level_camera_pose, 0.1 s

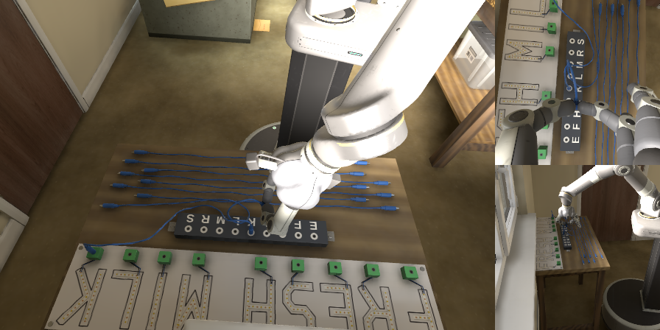R 45 515 266, -38 93 5, 5 -4 100, 3, tips 0 -15 159, 30 94 177, 0 10 161, -30 95 176. Base. Camera 645, 1 82 58, 100 -2 0
R511629317462593505505496600003t500500500i500500500m500500500r500500500 B500500500

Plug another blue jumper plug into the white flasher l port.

R503632316442581505506499600001t500523482m500464469
